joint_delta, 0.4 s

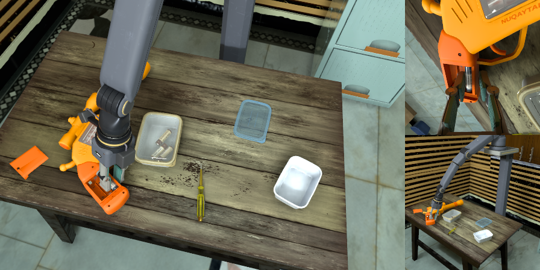R joints 11 113 -7 33 6 17 104, 637 -135 32, 28 -12 -95, -86 42 -30, 23. Camera 877 127 716, -51 -13 -85, -28 96 2

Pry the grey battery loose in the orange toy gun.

R506481507550499468488494
